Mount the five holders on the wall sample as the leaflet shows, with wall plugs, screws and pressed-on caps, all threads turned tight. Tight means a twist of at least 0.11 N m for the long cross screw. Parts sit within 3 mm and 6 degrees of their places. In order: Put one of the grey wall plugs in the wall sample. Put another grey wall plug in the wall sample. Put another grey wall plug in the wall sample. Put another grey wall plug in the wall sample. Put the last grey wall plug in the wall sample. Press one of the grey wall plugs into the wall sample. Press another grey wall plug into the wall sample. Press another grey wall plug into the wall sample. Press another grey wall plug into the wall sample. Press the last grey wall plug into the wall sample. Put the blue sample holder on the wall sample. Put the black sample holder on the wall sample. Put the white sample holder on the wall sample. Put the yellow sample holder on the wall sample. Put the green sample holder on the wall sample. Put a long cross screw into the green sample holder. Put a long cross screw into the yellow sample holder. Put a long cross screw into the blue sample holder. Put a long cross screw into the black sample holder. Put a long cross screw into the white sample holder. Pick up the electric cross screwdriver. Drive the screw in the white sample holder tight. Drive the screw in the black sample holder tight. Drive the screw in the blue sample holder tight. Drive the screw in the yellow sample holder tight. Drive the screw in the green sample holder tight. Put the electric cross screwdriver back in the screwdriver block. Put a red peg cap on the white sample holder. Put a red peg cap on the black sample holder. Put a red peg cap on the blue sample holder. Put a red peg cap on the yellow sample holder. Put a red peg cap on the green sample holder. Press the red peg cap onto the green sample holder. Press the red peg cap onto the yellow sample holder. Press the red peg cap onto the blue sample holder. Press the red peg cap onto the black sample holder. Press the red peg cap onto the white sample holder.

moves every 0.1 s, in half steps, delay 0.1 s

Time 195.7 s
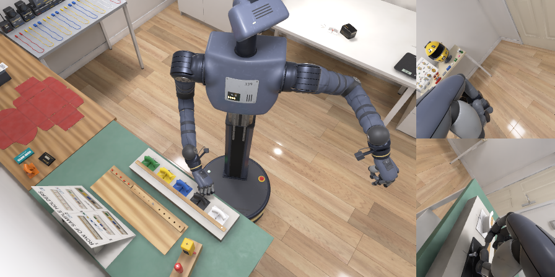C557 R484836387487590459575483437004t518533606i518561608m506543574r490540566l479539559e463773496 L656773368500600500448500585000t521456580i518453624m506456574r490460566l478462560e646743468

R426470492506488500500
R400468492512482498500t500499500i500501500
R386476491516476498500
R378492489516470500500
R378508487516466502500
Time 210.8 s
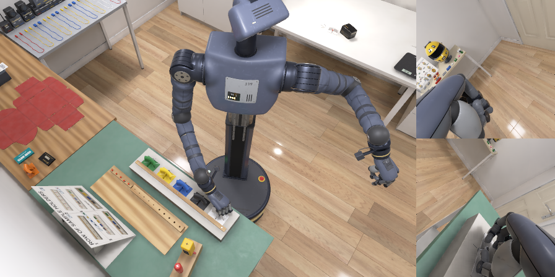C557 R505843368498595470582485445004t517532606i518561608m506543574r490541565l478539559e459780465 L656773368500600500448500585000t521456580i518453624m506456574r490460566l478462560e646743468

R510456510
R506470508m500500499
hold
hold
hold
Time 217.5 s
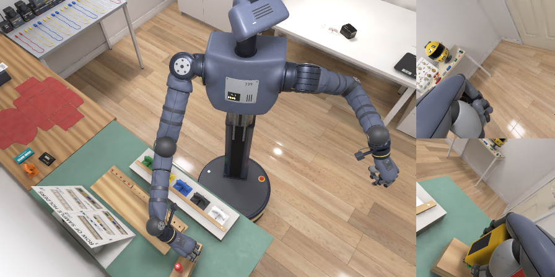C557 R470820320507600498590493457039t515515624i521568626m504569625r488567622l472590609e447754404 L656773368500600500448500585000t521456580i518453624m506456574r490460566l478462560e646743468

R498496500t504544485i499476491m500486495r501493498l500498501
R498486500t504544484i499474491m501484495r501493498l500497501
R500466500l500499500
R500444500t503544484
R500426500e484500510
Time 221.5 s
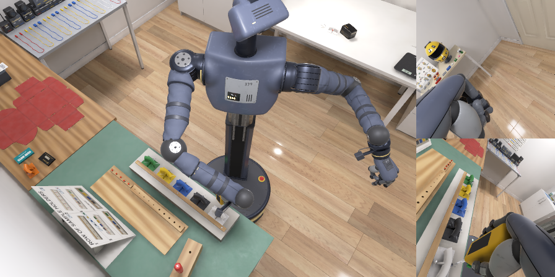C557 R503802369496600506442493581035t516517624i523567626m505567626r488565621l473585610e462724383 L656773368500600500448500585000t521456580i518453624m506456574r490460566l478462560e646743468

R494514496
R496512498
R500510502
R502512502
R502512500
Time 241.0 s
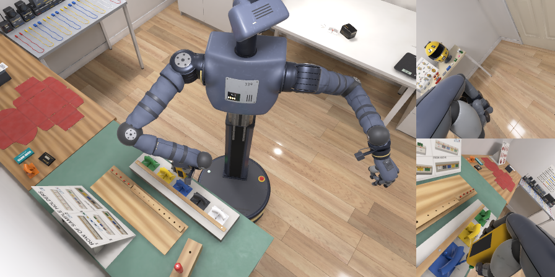C557 R458809403492600504407491536035t513517624i522568626m504568626r486565621l472587610e420724401 L656773368500600500448500585000t521456580i518453624m506456574r490460566l478462560e646743468

R502492498500450502500t501544483
R502490496500456502500t496545482i499473489m501487495r501499500
R504490496500464502500t493546482
R504490498500472502500t492546482e512488486
Rt495545482i496475490r501497499e508490490
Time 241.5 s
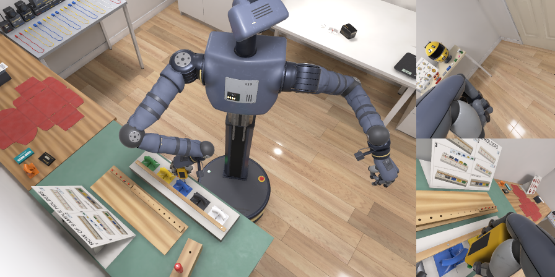C557 R458808402491600500400491500034t507518623i526566625m505570627r487568622l472587610e423721397 L655773368500600500448500585000t521456580i518453624m506456574r490460566l478462560e646743468

Rt501543484i495477491m500483494r501494498
R500500502500498500500
hold
hold
hold
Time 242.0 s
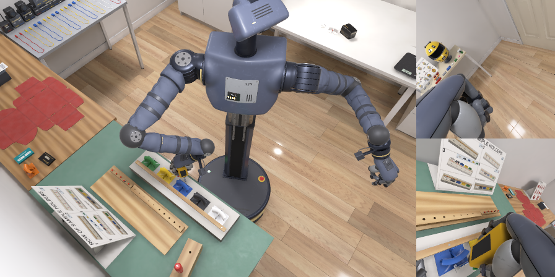C557 R459807402491600500400491497033t502519622i524565625m506570627r487569622l472587610e424721397 L655773368500600500448500585000t521456580i518453624m506456574r490460566l478462560e646743468

hold
hold
R500500502
R500500502
hold
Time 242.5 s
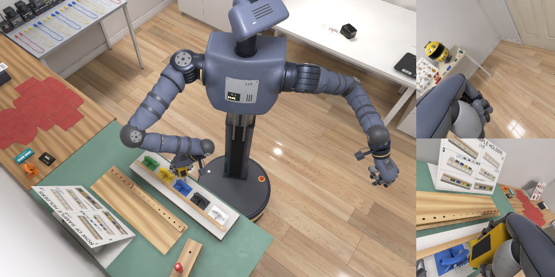C557 R459808402491600500400491497033t502519622i524565625m506570627r487569622l472587610e424721397 L655773368500600500448500585000t521456580i518453624m506456574r490460566l478462560e646743468

hold
R496476518502518496500
R487454538502538492500
R475458549504550490500
R465474555506558490500
R457488553506562494500
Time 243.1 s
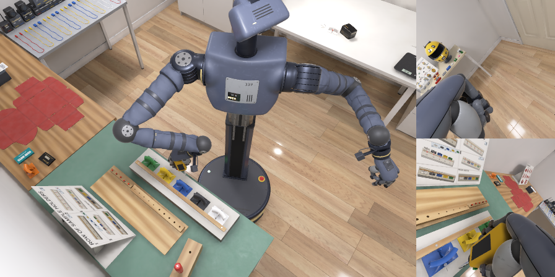C557 R455800411497600504404496527033t502519622i524565625m506570627r487569622l472587610e411717407 L656773368500600500448500585000t521456580i518453624m506456574r490460566l478462560e646743468

R451498547504562500500
R445502543502562508500t507542486m499482493
R443502539502558512500
R447504525502546510500e473486549
R458508509500530506500
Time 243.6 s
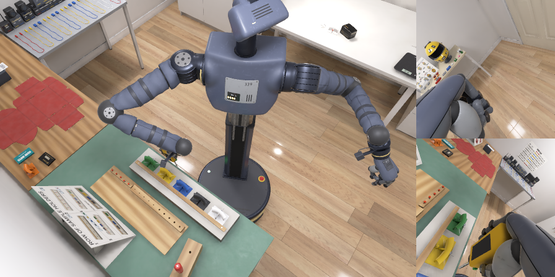C557 R441800423496600508434492574034t502518622i524565625m506570626r487569622l472587610e399714425 L655773368500600500448500585000t521456580i518453624m506456574r490460566l478462560e646743468

R476506499500514504500
R492502500500506502500
hold
hold
hold
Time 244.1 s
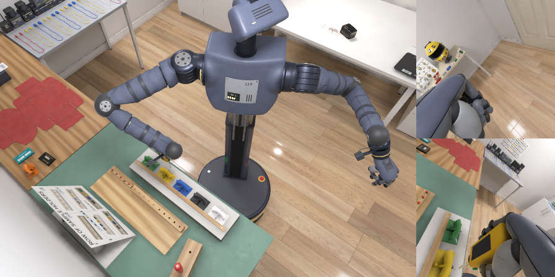C557 R436802423495600508443491581034t502518622i524564625m506570626r487569622l472587610e397713427 L656773368500600500448500585000t521456580i518453624m506456574r490460566l478462560e646743468

hold
R498508496498498506500
R498516492494498512500
R500514494496500510500
R500510498
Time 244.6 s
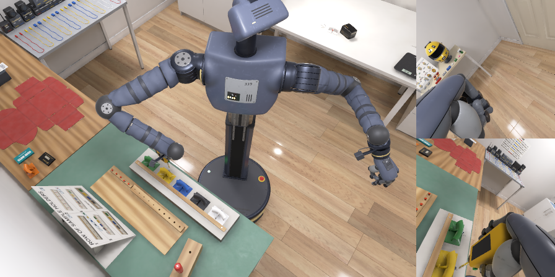C557 R435804422489599505442489581034t502518622i524564625m506570626r487569622l472587610e399716424 L655773368500600500448500585000t521456580i518453624m506456574r490460566l478462560e646743468

R500512502
R500514502
R500518502
R498522502500500498500t516543485i496479491
R498524500
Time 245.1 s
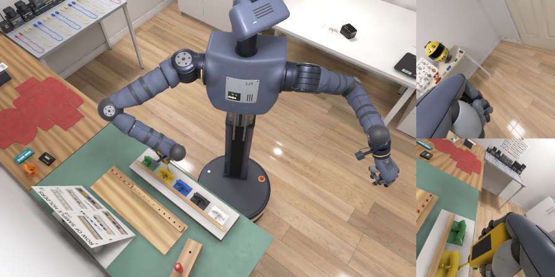C557 R436805422488599505443489581034t503518623i523565625m506570626r487569622l472587610e399716424 L656773368500600500448500585000t521456580i518453624m506456574r490460566l478462560e646743468

R496524500
R494524500
R494526500
hold
R494526500
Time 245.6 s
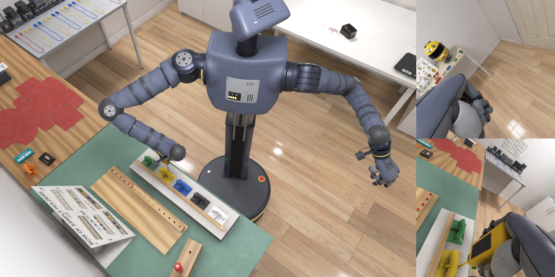C557 R436806422489599505442490581034t506518623i522566625m506570626r487569621l472587610e400717424 L656774368500600500448500585000t521456580i518453624m506456574r490460566l478462560e646743468

R494526500
R496526500
R494528500
R494528500
R494528500
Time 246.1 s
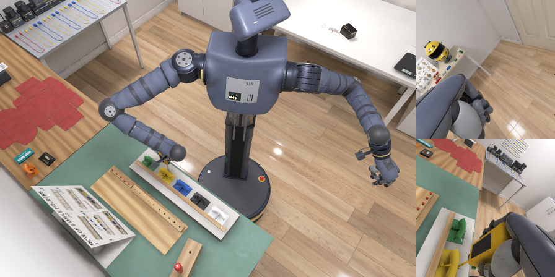C557 R436807422489599505442490581034t506518623i522566625m506570626r487569621l472587610e400717424 L656774368500600500448500585000t521456580i518453624m506456574r490460566l478462560e646743468

R494528500
R494528500
R494528500
R494528500
R494530500
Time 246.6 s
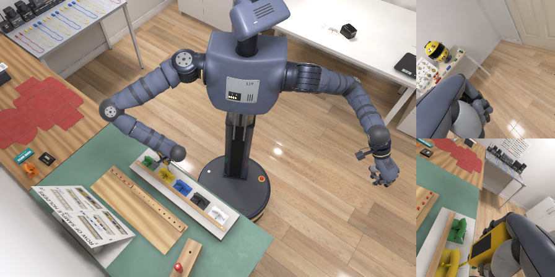C557 R436808422489599505442489581034t506518623i522566625m506570626r487569621l472587610e400718424 L656774368500600500448500585000t521456580i518453624m506456574r490460566l478462560e646743468

hold
R494530500
R494530500
R494530500
hold
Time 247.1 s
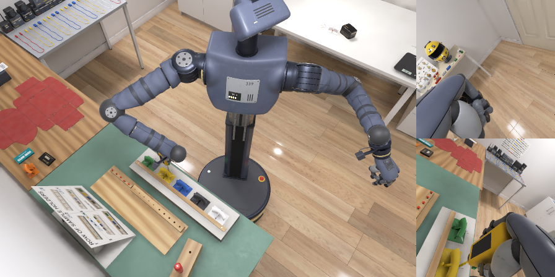C557 R436809422489599505442489581034t506518623i522566625m506570626r487569621l472587610e400718424 L656774368500600500448500585000t521456580i518453624m506456574r490460566l478462560e646743468

hold
hold
hold
hold
hold
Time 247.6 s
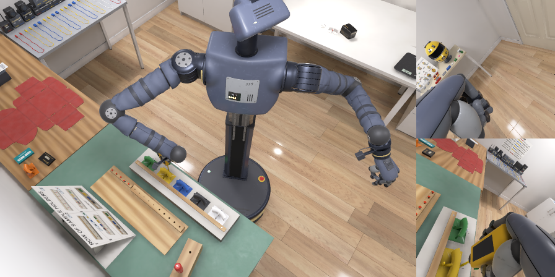C557 R436809422489599505441489580033t500519622i522564625m506570626r487569622l472587610e400718423 L656773368500600500448500585000t521456580i518453624m506456574r490460566l478462560e646743468

R498514500500476500500
R498506498500450500500
R498502496498436500500e517500472
R500498496498430500500
R500496496498434502500
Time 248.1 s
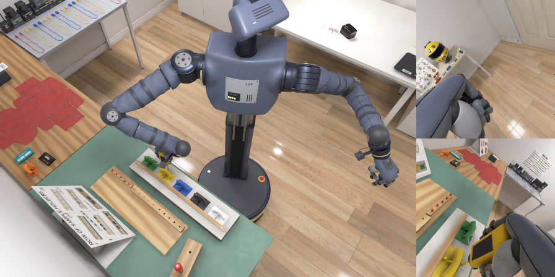C557 R436809422489599500415490552035t506518623i522566625m506570626r487567622l472587610e403718419 L656773368500600500448500585000t521456580i518453624m506456574r490460566l478462560e646743468

R502494496498442502500t507544484i499475490m499484494
R502492496500450502500t501545483i499474490m499486495r501498500
R502492496500456502500t496545482m500487495
R502492496498464502500
R502492496498474502500t492545482i499473489
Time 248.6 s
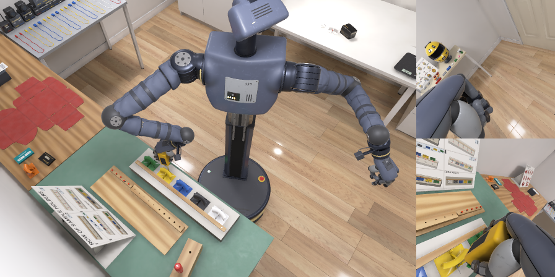C557 R437808421490599495401491507035t517517624i521568626m503567625r487563621l472587610e405718416 L655773368500600500448500585000t521456580i518453624m506456574r490460566l478462560e646743468

R502492498500484502500t492545482r501498500
hold
Rt501543484i496477491m501483494r501492498
hold
hold
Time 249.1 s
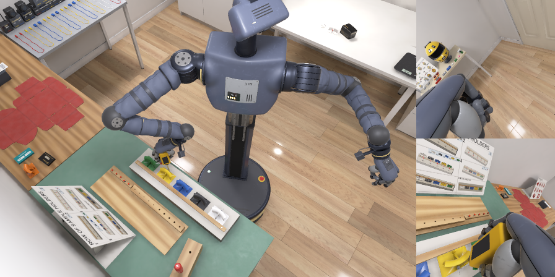C557 R437807420490599493401490498034t502518622i523565625m505570626r487570623l472587610e405717415 L656773368500600500448500585000t521456580i518453624m506456574r490460566l478462560e646743468

hold
R502486504502528500500
R502474508502556498500
R502472510504566496500
R500476510508566496500
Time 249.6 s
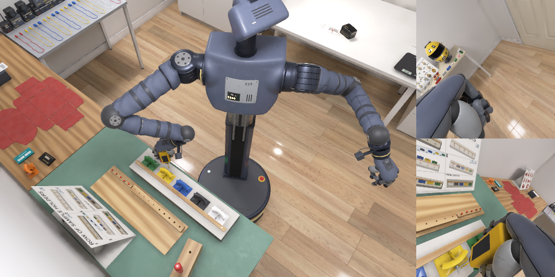C557 R437804422490599497403491524034t501518622i521565625m506570626r487570623l472587610e402716419 L656773368500600500448500585000t521456580i518453624m506456574r490460566l478462560e646743468

R498478508510564496500
R496480506510564496500
R496482506510564496500e481480530
R496484506512564496500e483480528
R494484508514564498500
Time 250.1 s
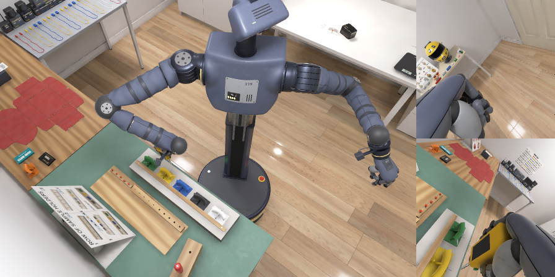C557 R436798425497599513440487579034t501518622i521565625m506570626r487570623l472587610e397711427 L655773368500600500448500585000t521456580i518453624m506456574r490460566l478462560e646743468

R494484508516564498500
R494484508516562498500
R494486508516562500500
R494486508518562502500
R494486508518562502500
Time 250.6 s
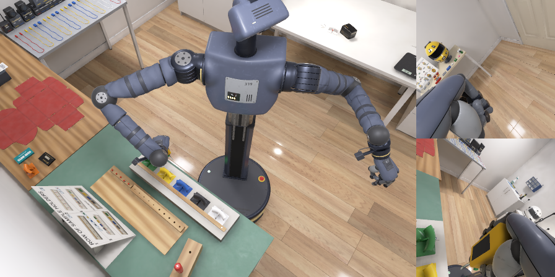C557 R435795427507596526490475596034t501518622i521565625m506570626r487570623l472587610e393710436 L655773368500600500448500585000t521456580i518453624m506456574r490460566l478462560e646743468

R494488508518562504500
R492488508520562504500
R492488508520562506500
R492488508520562508500
R494488508522560509500
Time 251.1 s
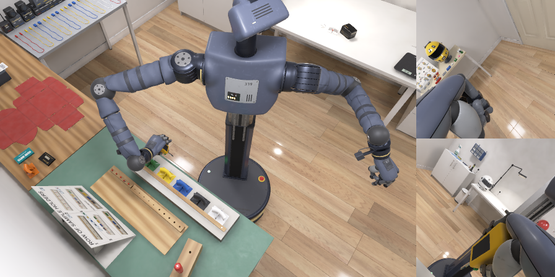C557 R434791429521591535547459579034t501518622i521565625m506570626r487570623l472587610e391709447 L655773368500600500448500585000t521456580i518453624m506456574r490460566l478462560e646743468

R494488510522560509500
R492488510522560513500
R492488510522560513500
R492488510522560513500
R492488510522560515500
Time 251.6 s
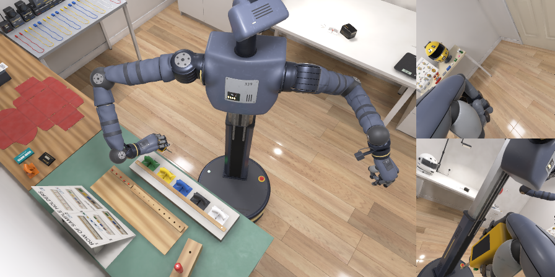C557 R432788432533586538584455529034t501518622i521565625m506570626r487570623l472587610e389706461 L655773368500600500448500585000t521456580i518453624m506456574r490460566l478462560e646743468

R492488508522558517500
R492488510522558517500
R492488510522558519500
R492490510522558519500e514476576
R490490510520558518500e520480583 Le500504498
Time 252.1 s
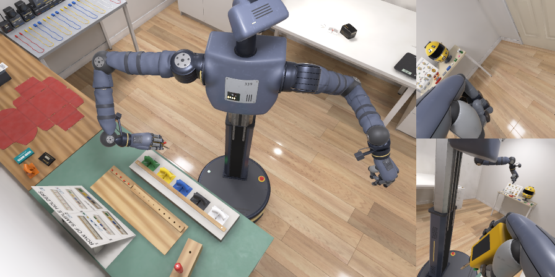C557 R430785434541584535589472464034t501518622i521565625m506570626r487570623l472587610e391700479 L655773368500600500448500585000t521456580i518453624m506456574r490460566l478462560e646743468

R486490510519558520500
R486492506519560522500
R486496506517560522500t507542486m499484494r501490497
R484498504517558522500e532472565
R484498502517558524500
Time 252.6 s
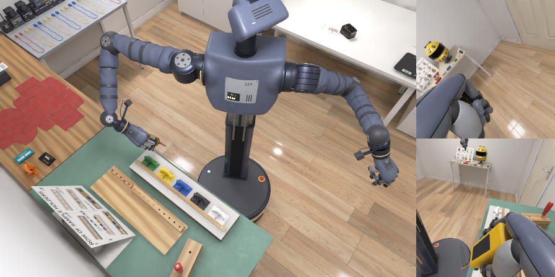C557 R425784436541587528558499418034t501518622i521565625m505570626r487570622l472587610e399693499 L655773368500600500448500585000t521456580i518453624m506456574r490460566l478462560e646743468

R488494502515558524500
R490488504513558524500
R492484508511560524500
R496484510511558524500
R500490508508540518500e510434482
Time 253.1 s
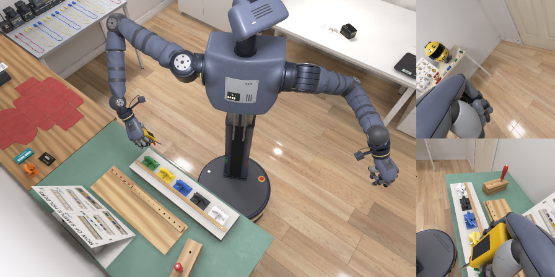C557 R422782437533593519503519402034t501518622i521565625m505570626r487570622l472587610e406675505 L655773368500600500448500585000t521456580i518453624m506456574r490460566l478462560e646743468

R500496504502522510500e504466484
R496500502500516506500
R498502504502514506500
R498500504502514506500
R502500504502514506500
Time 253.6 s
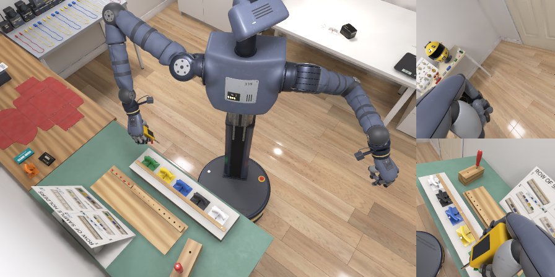C557 R422782438529595515485520403034t501518622i521565625m505570626r487570622l472587610e405665495 L655773368500600500448500585000t521456580i518453624m506456574r490460566l478462560e646743468

R502500502502514506500
R504502502502516506500
R500506504500526510500
R498514508500542516500
R496526512497548524500
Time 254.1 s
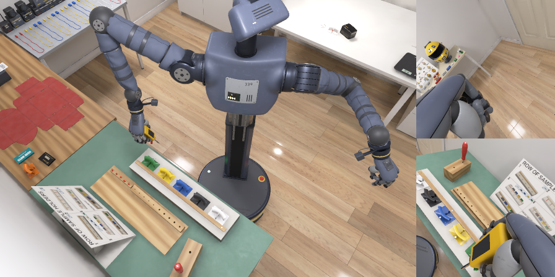C557 R422784438525596510465518408034t501518622i521565625m505570626r487570622l472587610e400659473 L656773368500600500448500585000t521456580i518453624m506456574r490460566l478462560e646743468

R494544518487544530500
R488558514479534531500
R484570506477518525500
R484562500482506518500
R492536496490502510500
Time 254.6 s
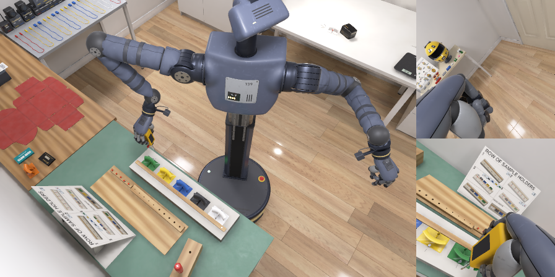C557 R417800440500599489437492423034t501518622i521565625m505570626r487570622l472587610e391688474 L655773368500600500448500585000t521456580i518453624m506456574r490460566l478462560e646743468

hold
R502500496500500502500t505542485r501491497
hold
hold
R500498502m501483494r502492498
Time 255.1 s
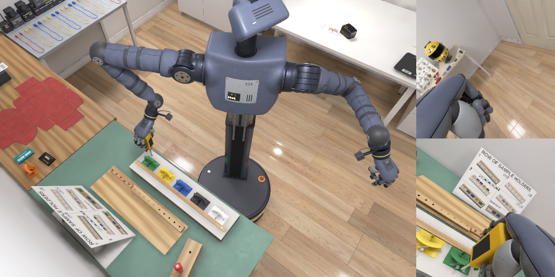C557 R417802440498599488437490423034t500518622i521565625m505570626r486570622l472587610e390691474 L656773368500600500448500585000t521456580i518453624m506456574r490460566l478462560e646743468

R498502500498500498500
R496508494496500494500
R496512492496500494500
R500510494
R500510500t506542486m499484495r501492498
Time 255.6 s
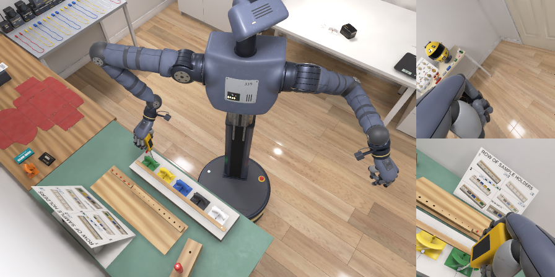C557 R417804438502599485436490424034t500518622i521565625m506570626r487570622l472587610e390693475 L655773368500600500448500585000t521456580i518453624m506456574r490460566l478462560e646743468

R500512502
R500514502
R500518502
R498522500
R498524502t517543485m500483493r501493498
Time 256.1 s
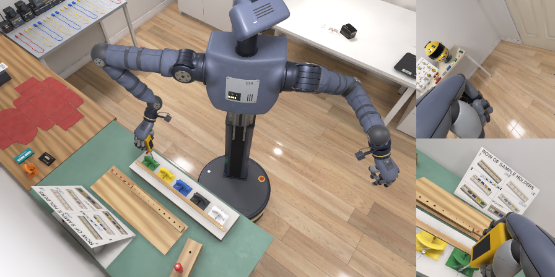C557 R417805438501599485437489423034t500518622i521565625m505570626r487570622l472587610e390694475 L656774368500600500448500585000t521456580i518453624m506456574r490460566l478462560e646743468

R496524502
R496524502
R498524502
R500526502
hold
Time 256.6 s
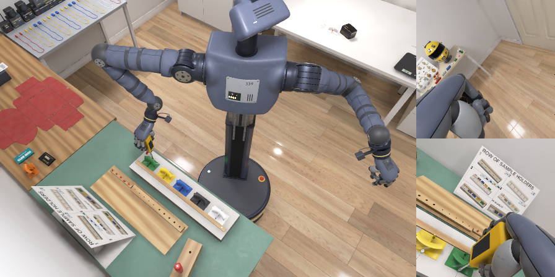C557 R416806438500599486437489423034t504518623i521565625m505569626r487570621l472587610e390695475 L656774368500600500448500585000t521456580i518453624m506456574r490460566l478462560e646743468

R500526502
R498526502
R498526502
R498526502
R500526502
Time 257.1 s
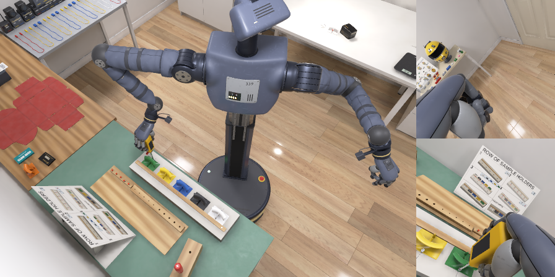C557 R416807438500599486437489423034t504518623i521565625m505569626r487570621l472587610e390696475 L656774368500600500448500585000t521456580i518453624m506456574r490460566l478462560e646743468

R500526502
R500528502
hold
R500528502
R498528502
